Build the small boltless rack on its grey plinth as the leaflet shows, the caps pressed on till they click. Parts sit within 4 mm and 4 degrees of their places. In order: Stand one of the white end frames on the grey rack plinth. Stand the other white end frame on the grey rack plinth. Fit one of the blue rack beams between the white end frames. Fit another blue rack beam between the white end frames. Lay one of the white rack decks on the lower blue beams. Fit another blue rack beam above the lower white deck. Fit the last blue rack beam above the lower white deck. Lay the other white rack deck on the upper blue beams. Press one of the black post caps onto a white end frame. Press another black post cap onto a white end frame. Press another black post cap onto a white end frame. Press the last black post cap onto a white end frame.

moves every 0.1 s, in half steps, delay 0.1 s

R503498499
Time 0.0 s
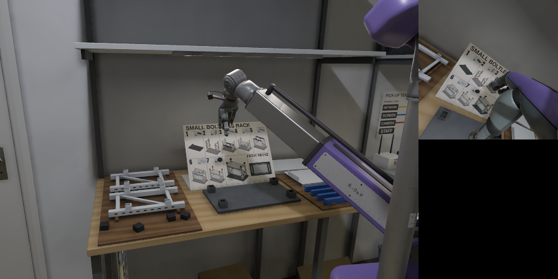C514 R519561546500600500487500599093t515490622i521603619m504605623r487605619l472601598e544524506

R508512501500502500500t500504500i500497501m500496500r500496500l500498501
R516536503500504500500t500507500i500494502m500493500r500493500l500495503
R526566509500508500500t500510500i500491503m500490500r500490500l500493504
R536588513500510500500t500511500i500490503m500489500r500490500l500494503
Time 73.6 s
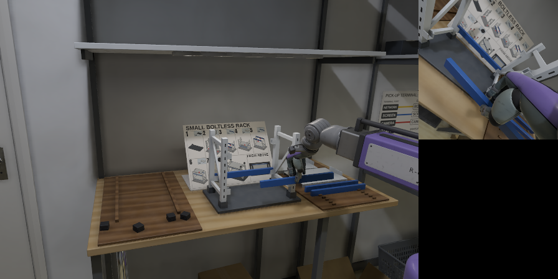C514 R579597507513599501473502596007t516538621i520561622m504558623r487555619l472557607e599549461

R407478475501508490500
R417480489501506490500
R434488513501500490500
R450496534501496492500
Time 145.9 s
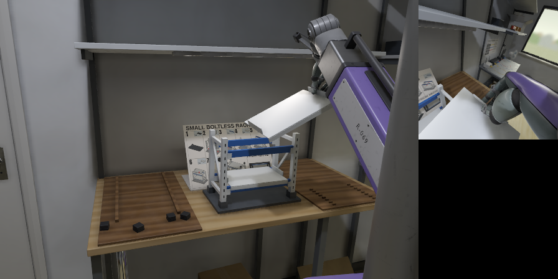C514 R592516499482591538584494555000t513540622i521554621m504553623r487550618l472553607e583490443

Ri499485494m501488494
hold
Ri498488495m502490495
R503500499i499487494m503493496
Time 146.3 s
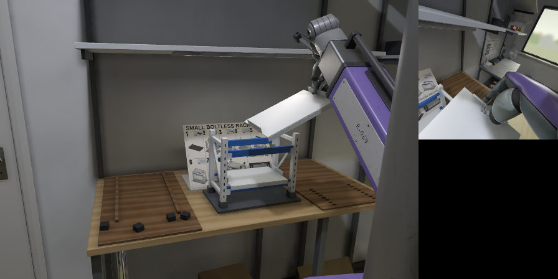C514 R592516499482591538584494555000t513540622i520553621m501552622r487549618l472553607e583490443

R503518497t508541471i500486494
R503540497i500484493m503491495
R502564501i500484494m502489495
R501576511t507541472i497491497
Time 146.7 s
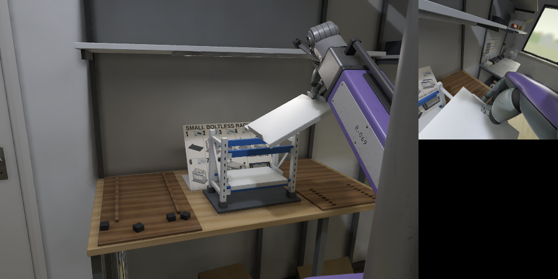C514 R592525500482591538584494555000t514540622i525552620m505553622r487551619l472553607e583497442

R491562531i496495498m500487494
R482538551501500503500t508541471i498489495
R476518564i498488495m502489494
R475510567i498486494m503492496
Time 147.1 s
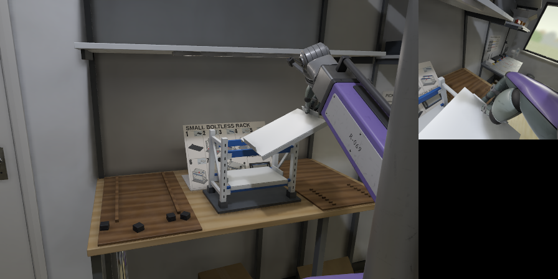C514 R589535509482590539584493555000t514541622i521555621m502552622r487549618l472553607e580505450

R476504570501498503500i499484493m502491495r501496498
R476504570m500487493
R477504568i501483493m501488494
R475504567503500503500i502482492m501488494
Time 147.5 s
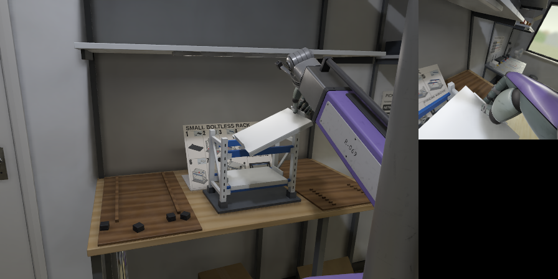C514 R583537524482590539583493555000t515541622i519553620m507553622r488549618l472553607e575506464

R475504567i501483493m499484491
R475506566i501484493m500486493
R481502555i500485494m499484491
R486500540501498503500m501488494
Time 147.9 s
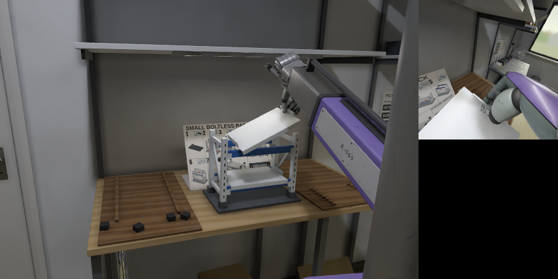C514 R577539538481590540583493555000t515541622i517554620m504552622r488548618l472553607e570507477

R493498519i503481491m501490495
R498496506i502480491m501489494r501498499
Ri502482492m499484491
R503496497i500485494m500487493
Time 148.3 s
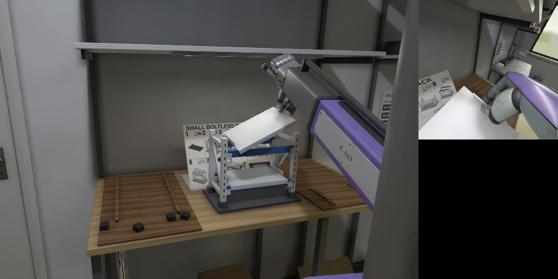C514 R576539541481590540583493556000t516540622i521553620m506553622r488549618l472553607e570507480

Ri499488495m499485491
Ri499487495m501488494
Ri499488495m501490495
R504494495i499486494m501488494
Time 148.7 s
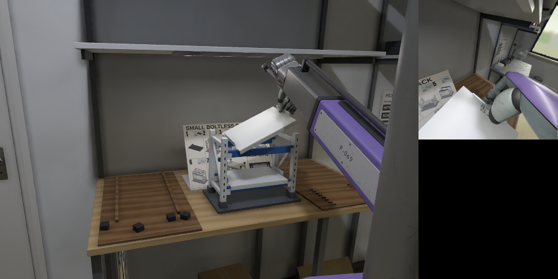C514 R576539541481590540583493556000t516540622i520553621m506553622r488550618l472553607e570507480

Rm500486492
Ri499487495m500487494
Ri500485494m499485492
Rt507541471i500484493m501489495
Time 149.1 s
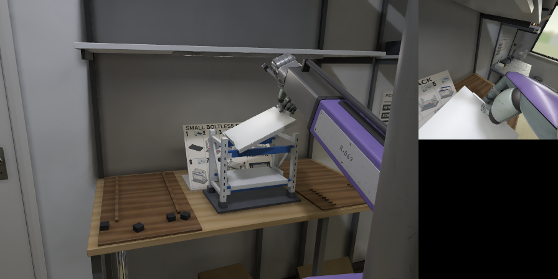C514 R576539541481590540583493556000t516540622i520553621m505553622r488549618l472553607e570507479

Ri499485494m500488494
R499498502i499487495m501490495
R495502515499498502500i498489496m502491496
R491506526499496504500i501483492m503494497
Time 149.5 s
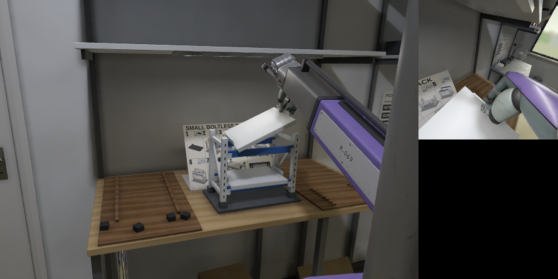C514 R576539542481590540582493556000t516541622i520554621m503552622r488549618l472553607e569507481

R490510530497494503500i500484493m502491496
R490510528495496502500i499487495m502489495
R492510523493498502500i498488496m501488494
R495510515489502501500i497490496m501487493r500494497
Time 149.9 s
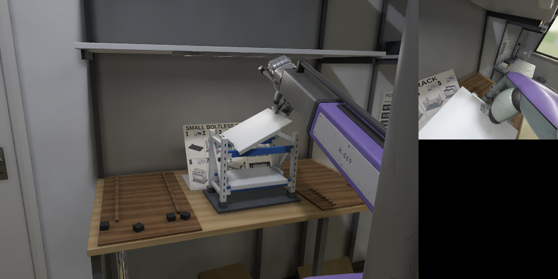C514 R573542548479591536581495559000t516541622i523554621m504553623r488551619l472553607e568508488

R496512505484506499500t506540471i498489496
R498512499482508498500i499486494m503492496r501496498
R499510497484508499500
R499506497489506501500
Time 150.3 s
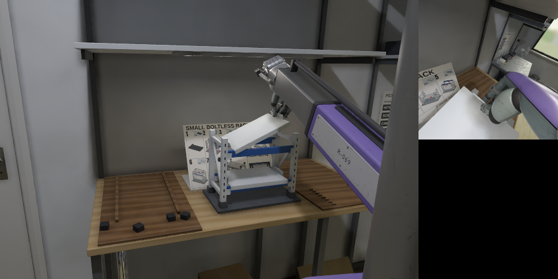C514 R572546549483595527583499555000t517541622i523554621m504553623r488550618l472553607e565508494

Ri497488495m501488494
R503498499497500501500i497489496m501487493
R503496499i498488495
Ri499485494m502490495r500496498
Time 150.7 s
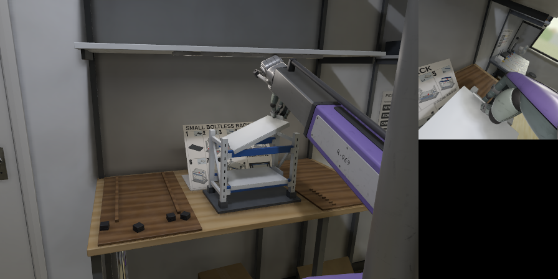C514 R572546549484596524584500555000t516541622i521554621m501553622r488550618l472553607e564507495

Rm503492497
R503500497502502501500i498487494m503492496
R506512496506504496500
R510528495510506491500i498487495m502488494
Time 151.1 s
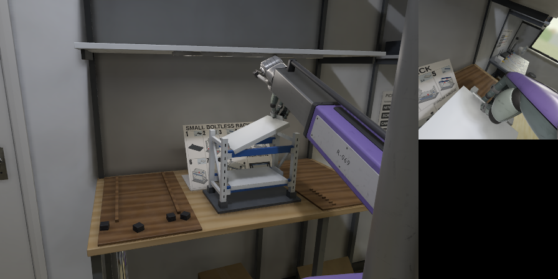C514 R572547549486595526584498554000t517542621i523555621m503553623r488550618l472553607e564509495

R512542496512510485500
R512548496514512484500
R510548497514510484500t505538473i497485494m503489495
R506544496511508487500
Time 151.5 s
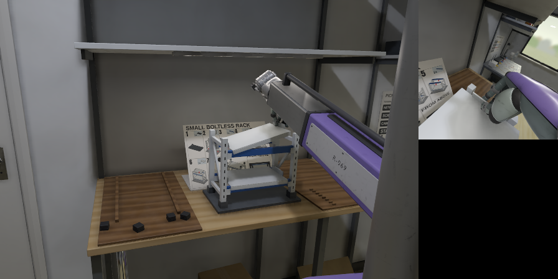C514 R575557549499594535587483547000t517543621i523556621m502553623r488551618l472553607e560522492

R505540498510508489500
R505536498510508491500t504536474i498481492m501485491
R505530498506506494500
R503524497504506495500
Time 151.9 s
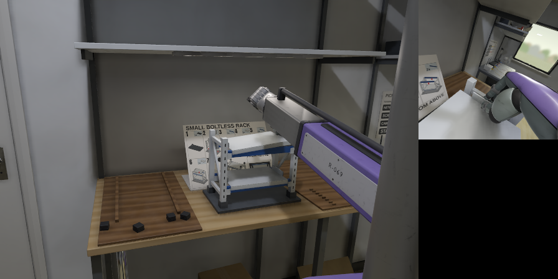C514 R576565549507591541587474542000t516544620i520557621m502553623r488551618l472553607e557532490

R503522497503506497500t505535475i500479491m502488493
R503518499
R503508499503502499500t505534476i500477490m504489494r501494497
R503504499
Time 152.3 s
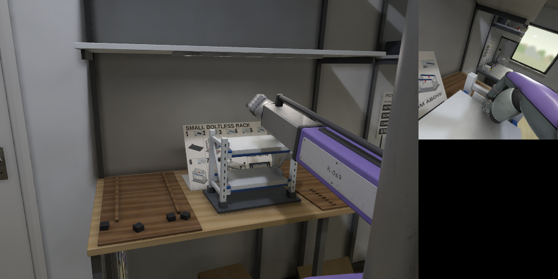C514 R576569549510590542587472539000t516545620i520557622m501554623r487552619l472553607e556536490

Rt505533477m504488493r501493497
Ri499478491m502485492
Rt503530481i498481492r501494497
Rt501515493i500491497m500493497r501497499
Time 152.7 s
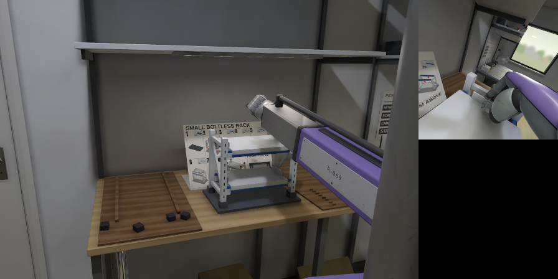C514 R576569549510590543588472539000t517545620i522558622m502554623r487552619l472553607e556537490

R502504501t499500500i499500500m502500500r501500500
Rt498500499i494501500m502502500r500501500l500501500
Rm501501500r500501500
Rt499499500i499500500m501501500r500501500l500502500
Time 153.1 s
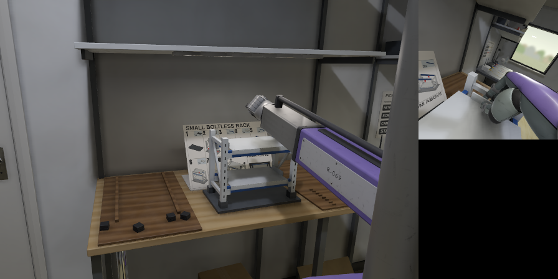C514 R576569549510590542588472539000t518543620i522560622m504556623r487553619l472554607e556537490

Rt499498500i500501500m501502500r500502500l500503500
Rt498493500i500505500m501507499r500507500l500505501
Rt497490501i500507500m500508499r500507500l499508501
Rt496488502i500505500l500507500
Rt496488503i500501500m499505500r500505501
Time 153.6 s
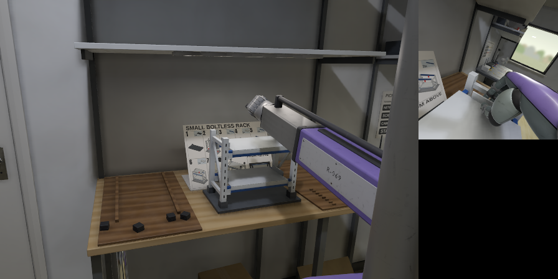C514 R576569549510590542588472539007t517540619i522564622m505560622r487558619l472559608e555537490

R503490499t496488504i500498501m499504501r500505501
R500478500t496488504i500497501r500505501
R497462497497500501500t497490503
R494450492496500507500t500500501i500497500m500498501
